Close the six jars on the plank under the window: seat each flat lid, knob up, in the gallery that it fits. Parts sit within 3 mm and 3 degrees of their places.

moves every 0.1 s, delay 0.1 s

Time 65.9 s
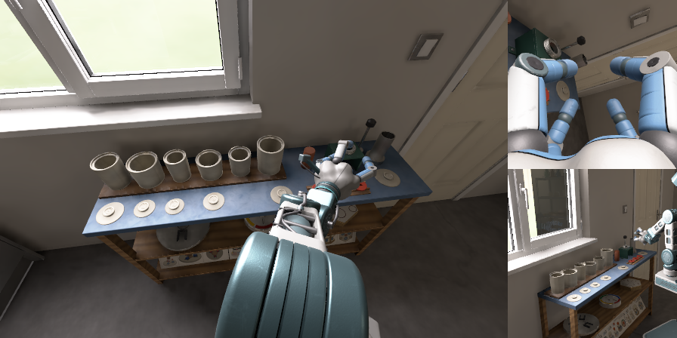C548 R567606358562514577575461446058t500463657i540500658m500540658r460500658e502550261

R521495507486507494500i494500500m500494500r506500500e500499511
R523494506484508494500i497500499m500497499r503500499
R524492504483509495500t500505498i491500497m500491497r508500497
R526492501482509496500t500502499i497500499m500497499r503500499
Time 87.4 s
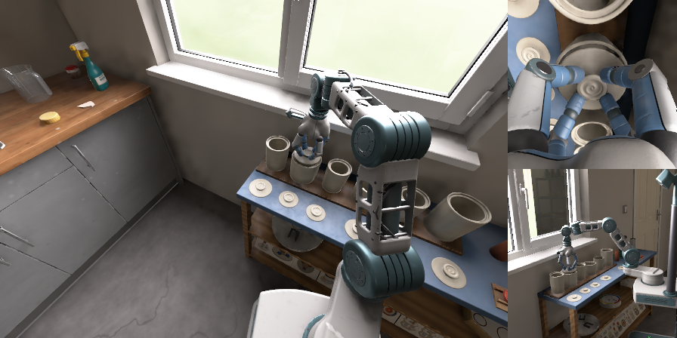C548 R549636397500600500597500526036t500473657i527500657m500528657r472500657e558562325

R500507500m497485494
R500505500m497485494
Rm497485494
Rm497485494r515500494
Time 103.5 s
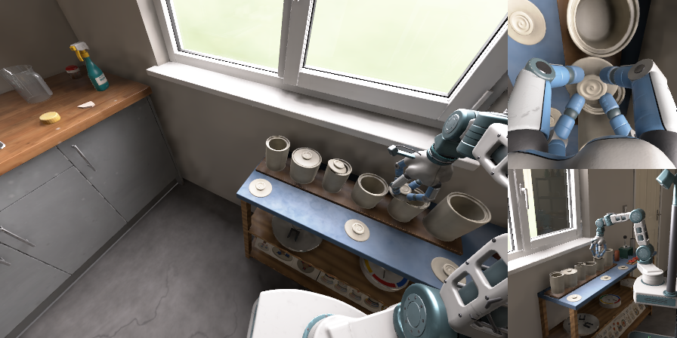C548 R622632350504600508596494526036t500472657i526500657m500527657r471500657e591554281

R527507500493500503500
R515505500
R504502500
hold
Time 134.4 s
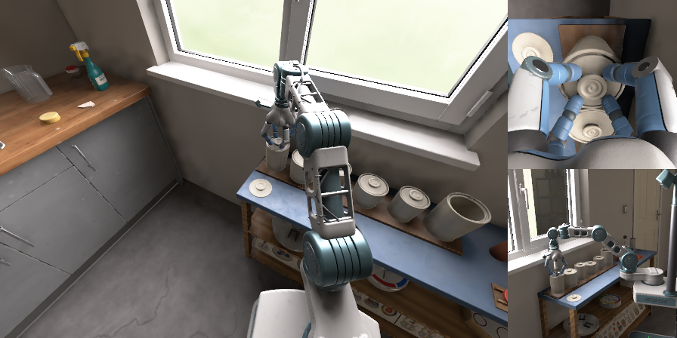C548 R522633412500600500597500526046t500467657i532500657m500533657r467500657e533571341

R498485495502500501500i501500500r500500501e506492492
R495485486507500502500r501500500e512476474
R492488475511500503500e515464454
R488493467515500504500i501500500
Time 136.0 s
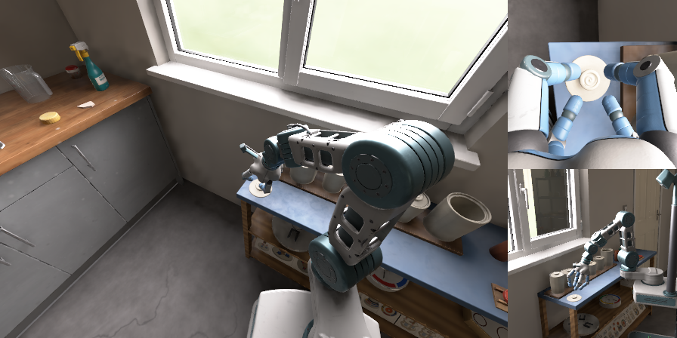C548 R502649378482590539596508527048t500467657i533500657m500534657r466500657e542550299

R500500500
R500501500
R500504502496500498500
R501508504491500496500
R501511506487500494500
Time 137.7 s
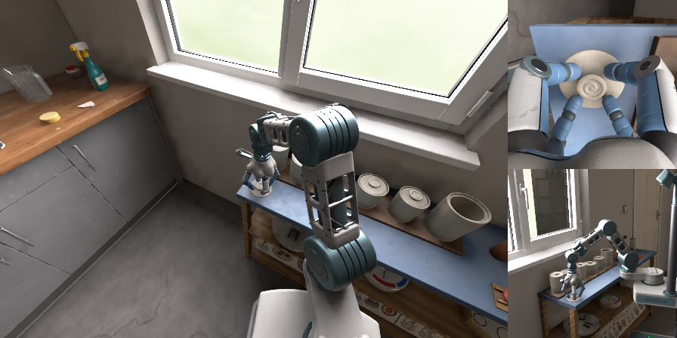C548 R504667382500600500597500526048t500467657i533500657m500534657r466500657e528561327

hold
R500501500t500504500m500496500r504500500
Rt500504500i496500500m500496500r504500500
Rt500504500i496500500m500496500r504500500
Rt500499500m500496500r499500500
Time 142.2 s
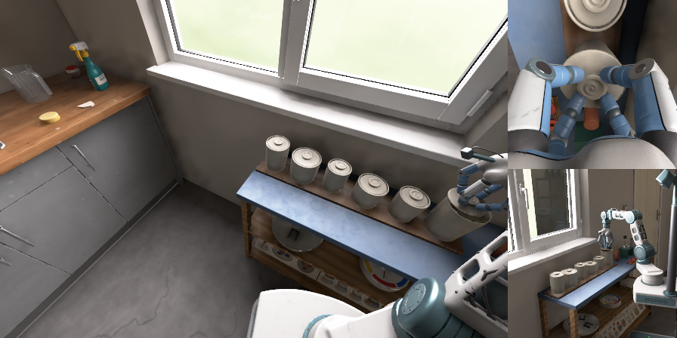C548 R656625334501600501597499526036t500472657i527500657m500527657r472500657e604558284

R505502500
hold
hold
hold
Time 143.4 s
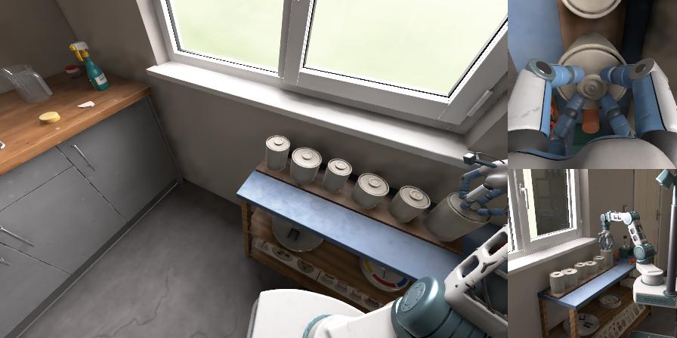C548 R658630334500600500597500526036t500472657i527500657m500527657r472500657e606559284

Ri487499495r515499494
Ri487499495r515499494
Ri487499494r515499494
Rt500506498i490499496m500490496r511499496
Rt500502500i497500499m500496499r504500499
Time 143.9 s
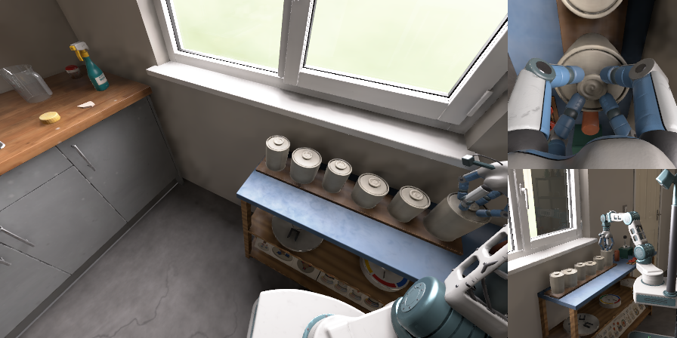C548 R658631334500600500597500526039t500471657i529500657m500529657r471500657e606559285

Rt500499500i501500500m500501500r499500500
Rt500497500i503500500m500503500r497500500
Rt500497500i503500500m500503500r497500500
hold
Rt500498500m500502500r498500500
Rm500502500r498500500
R500500500r498500500
R500493500t500499500i501500500m500502500r498500500
R500486498501500499500m500501500r499500500
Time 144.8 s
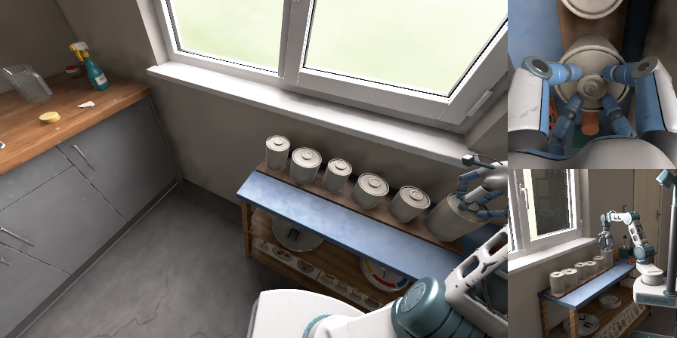C548 R658630334500600500597500526045t500468657i531500657m500532657r467500657e606559285

R497483489503500497500i502500500m500501500
R494485478506500494500
R491487467508500490500t500499500
R490490460509500488500e463484442
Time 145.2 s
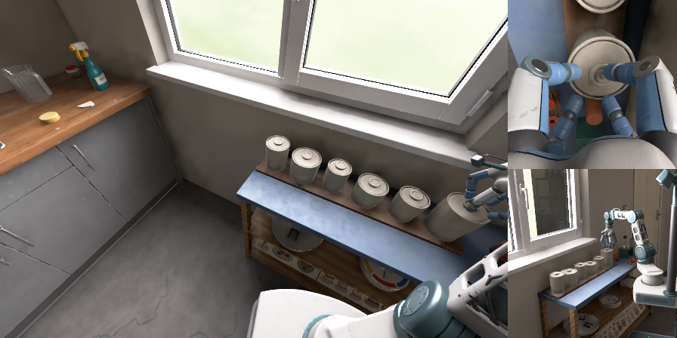C548 R656623325509599508596489526046t500467657i533500657m500533657r467500657e597553272

R489492454510500487500e460489437
R488494450509500487500r499500500e456495437
R487496449506500488500e456501443
R488498448504501489500e458506450
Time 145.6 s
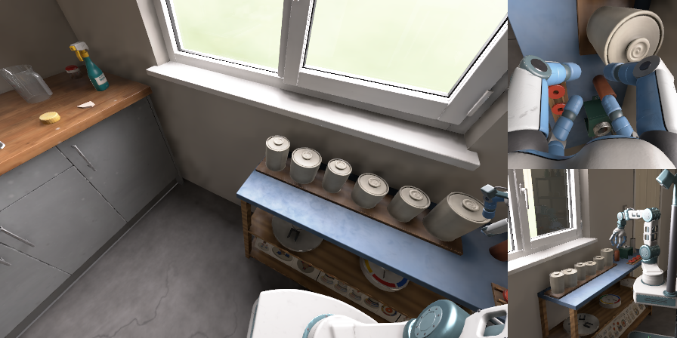C548 R652621305529594520592467523047t500467657i533500657m500533657r467500657e578550246

R489499448501501493500e464508459
R489499450498501497500
R490500453496501499500
R492500458495501500500
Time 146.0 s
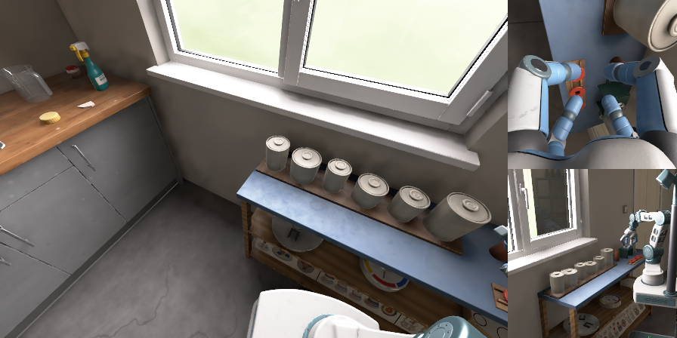C548 R647620284537591519589460522047t500467657i533500657m500533657r466500657e563555231

R493500465496501500500
R495500473497501500500
R497500484
hold
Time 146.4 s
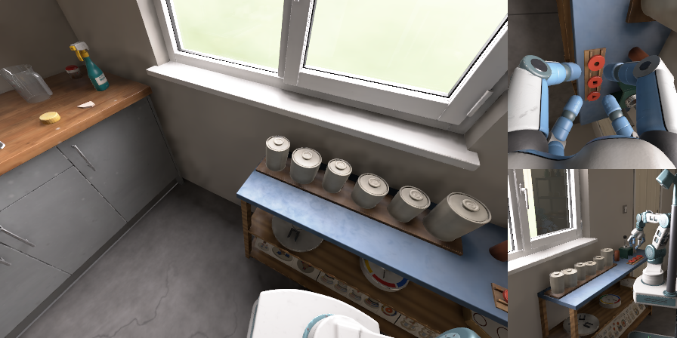C548 R645620272537591515589460523047t500467657i533500657m500533657r466500657e557557227

hold
hold
hold
hold
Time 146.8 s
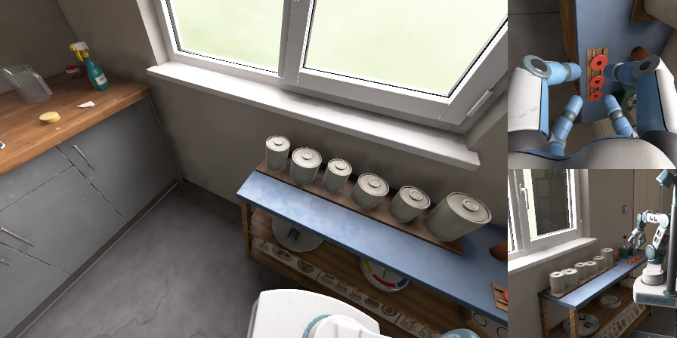C548 R644620272537592515589460523047t500467657i533500657m500533657r466500657e557557227

hold
hold
hold
hold
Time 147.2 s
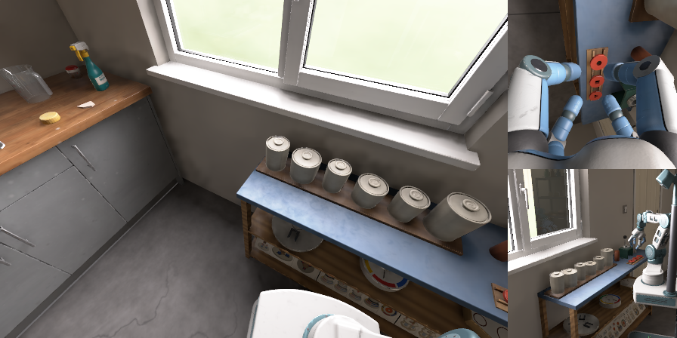C548 R644620272537592515589460523047t500467657i533500657m500533657r466500657e557557227

hold
hold
hold
hold
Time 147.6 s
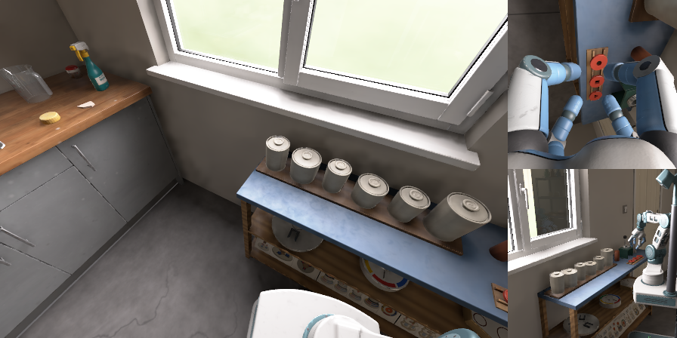C548 R644620272537592515589460523047t500467657i533500657m500533657r466500657e557557227

done
